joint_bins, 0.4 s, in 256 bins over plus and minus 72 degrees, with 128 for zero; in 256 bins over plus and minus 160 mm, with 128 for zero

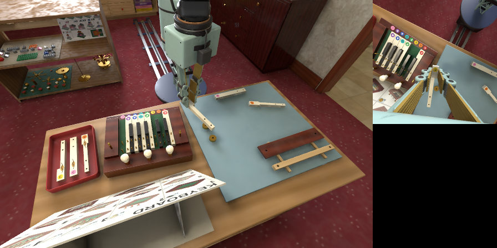R joints 17 47 93 0 41 -35, 827 -245 910, -2 1 -100, -30 95 1, 21. Torso joints 146. Camera 1247 -414 1332, -58 23 -78, 33 94 2

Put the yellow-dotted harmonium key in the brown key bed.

139 131 123 128 132 147 17 128
